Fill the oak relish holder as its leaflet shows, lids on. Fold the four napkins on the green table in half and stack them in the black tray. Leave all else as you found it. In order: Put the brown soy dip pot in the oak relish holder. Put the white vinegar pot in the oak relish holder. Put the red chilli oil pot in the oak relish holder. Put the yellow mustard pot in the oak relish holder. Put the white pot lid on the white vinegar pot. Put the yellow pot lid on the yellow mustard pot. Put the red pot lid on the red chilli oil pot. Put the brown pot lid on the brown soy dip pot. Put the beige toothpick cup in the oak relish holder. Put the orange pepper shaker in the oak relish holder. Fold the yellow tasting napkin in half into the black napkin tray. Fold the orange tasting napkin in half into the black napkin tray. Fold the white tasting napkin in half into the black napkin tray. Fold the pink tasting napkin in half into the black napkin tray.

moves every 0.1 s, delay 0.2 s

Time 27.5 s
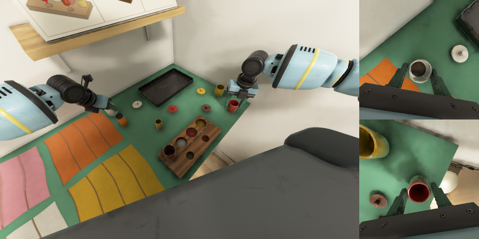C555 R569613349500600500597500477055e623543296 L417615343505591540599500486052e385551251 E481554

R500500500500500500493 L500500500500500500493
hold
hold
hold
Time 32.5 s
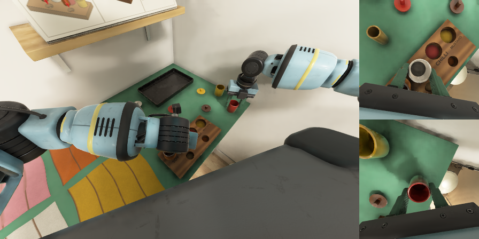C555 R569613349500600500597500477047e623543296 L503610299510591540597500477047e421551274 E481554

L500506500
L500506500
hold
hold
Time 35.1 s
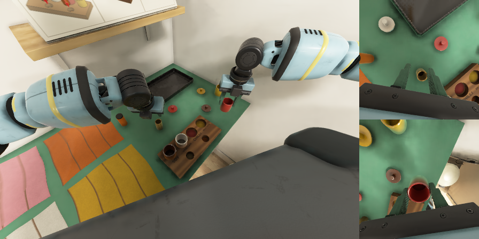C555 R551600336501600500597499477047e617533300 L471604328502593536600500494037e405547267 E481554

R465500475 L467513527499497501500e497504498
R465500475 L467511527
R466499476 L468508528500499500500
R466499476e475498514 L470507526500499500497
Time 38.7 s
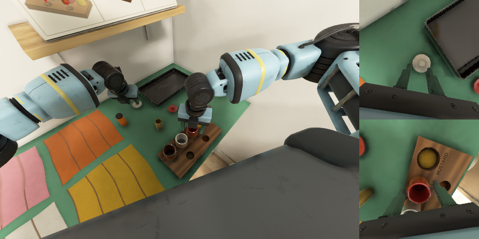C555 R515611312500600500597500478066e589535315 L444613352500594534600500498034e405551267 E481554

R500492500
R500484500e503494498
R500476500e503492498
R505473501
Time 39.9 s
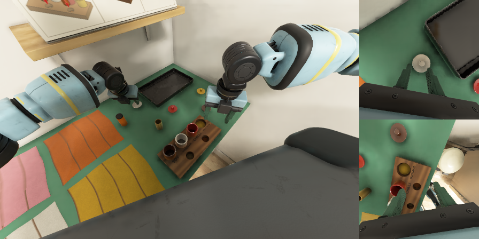C555 R543591313499600500597501476066e617530300 L444614352500594534600500498034e405551267 E481554

R536493501500501499500
R528495501
R519496501500501500500
R511497501
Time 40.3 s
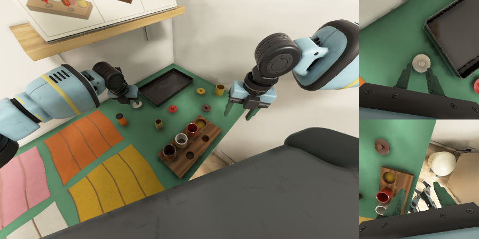C555 R558588314500600500597500475066e629532288 L444613352500594534600500498034e405551267 E481554

R505499501
hold
hold
hold
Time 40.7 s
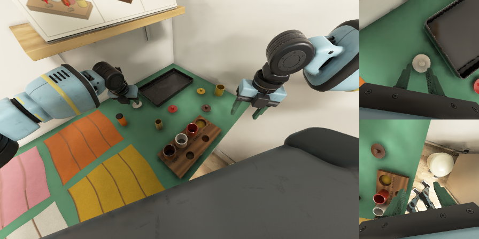C555 R560587314500600500597500474066e632533285 L444613352500594534600500498034e405551267 E481554

hold
R501500500
R502499501500501500500
R503499502500502499500
R505499502501502499500
R506499503501502499500
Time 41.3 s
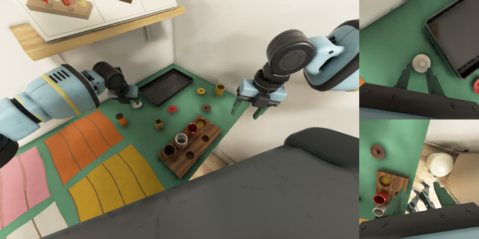C555 R561587314501600500596500472066e632533285 L444613352500594534600500498034e405551267 E481554

R507499504501503499500
R509499505501504499500
R510499505501505499500e505498493
R511499505501505500500e504495492
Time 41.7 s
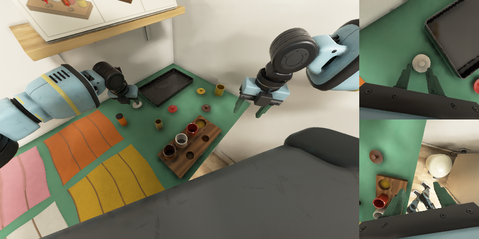C555 R564587316502600501595499467066e633533283 L444613352500594534600500498034e405551267 E481554

R512498505501505500500
R513498505501506499500
R514499506501506499500e504499492
R515499506501507499500e506500491
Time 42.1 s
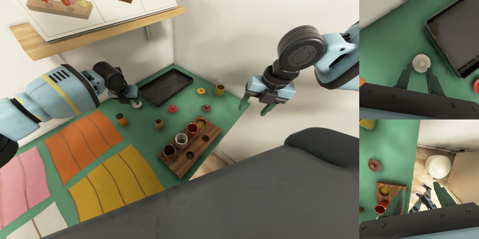C555 R570586318503600503591499459066e635533280 L444613352500594534600500498034e405551267 E481554

R515499505501507500500e506501489
R515501504501507500500
R515501505501507500500
R515502505500508501500
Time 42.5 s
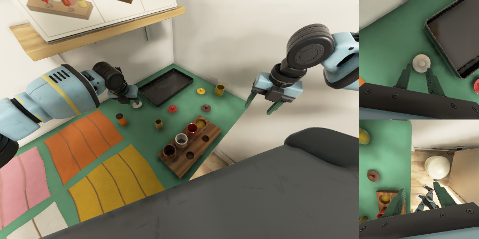C555 R576586320503600504586499450066e638533275 L444614352500594534600500498034e405551267 E481554

R514502504500508501500e506505490 Le500501500
R513503504500508501500e505505490
R512503504500507502500e505510492
R511506503500507502500
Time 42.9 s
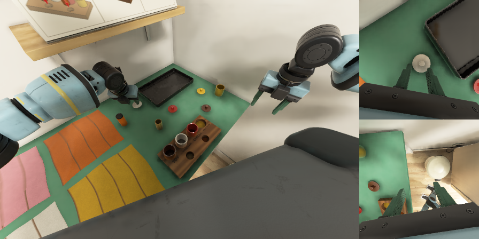C555 R583587322501600504580501440066e641537271 L444613352501594534600500498034e405551267 E481554

R509506503500507502500
R507507503499506503500e503511494
R505508503499506503500e501510496
R502509504499506503500e500518499 Le500501500
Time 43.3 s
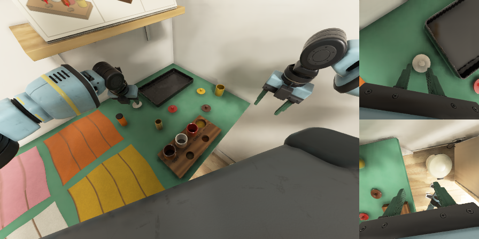C555 R586590324497600503573504432066e642541268 L444613352500594534600500498034e405551267 E481554

R499509504499505503500e499521500
R496511506498504504500e498524502
R492515507498504505500e495525506
R489514507498503505500e493522509
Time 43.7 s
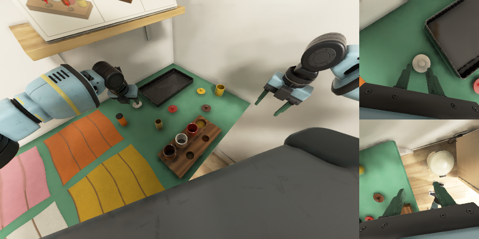C555 R587593325494600502569506428066e642548268 L444613352500594534600500498034e405552267 E481554

R489510506498502503500e493518509
R488507506499501502500e492515510
R485507507499500503500e491512512
R483507508e491511513
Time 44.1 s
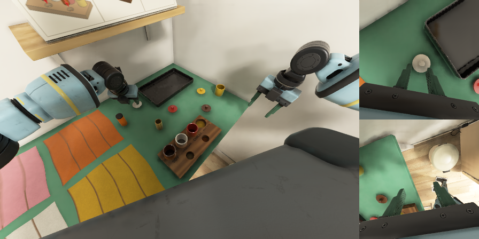C555 R582597328488599499566507425066e639556272 L444613352500594534600500498034e405551267 E481554

R483505508499499502500e490510514
R482503508500498501500e489508515
R481502508500497500500e488506516
R481501508500497500500e487504517
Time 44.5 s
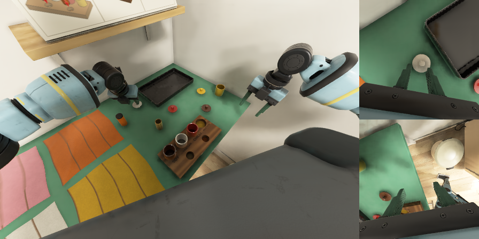C555 R574599331486599498567508426066e634561278 L444613352500594534600500498034e405551267 E481554

R481500509500497500500e487502517
R481499509501497499500e487500517
R482498509502497498500e487497517
R483497508502497498500e487497516
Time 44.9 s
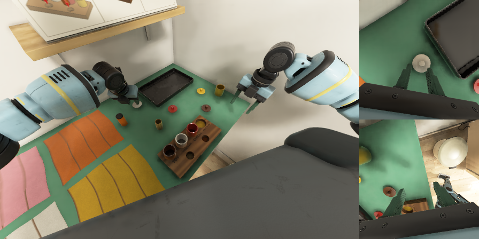C555 R564600336487599498571507430066e628562286 L444613352500594534600500498034e405552267 E481554

R484496508501497498500e487495516
R485495508502497497500e487492516
R486494508503497496500e487492515
R487493507502497496500e488490514
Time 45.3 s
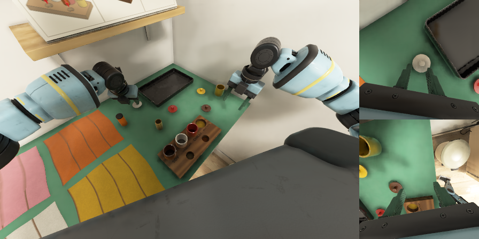C555 R558598339491600499574506433066e623560293 L444613352500594534600500498034e405552267 E481554

R488493507502498497500e490489512
R490493508503498497500e490490511
R492493507503498496500e490490510
R493493507503498496500e491490509
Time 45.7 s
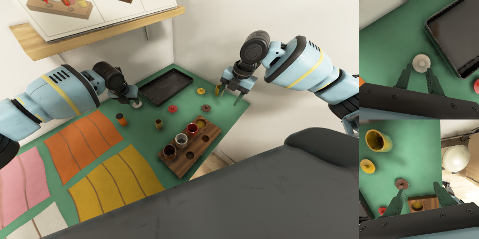C555 R553595342497600503577504436066e618555299 L444613352500594534600500498034e405552267 E481554

R493493507503498496500e492490508
R495493506502499496500e493491507
R496493505502499497500e494490506
R496494504502499497500e495491505
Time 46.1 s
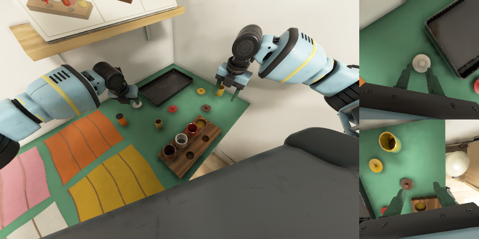C555 R550592345503600507579502438066e614551302 L444614352500594534600500498034e405552267 E481554

R497494504502499497500e495494504
R498495504502499498500e496494503
R498497503502500499500e496494503
R499498502501500499500e498495502
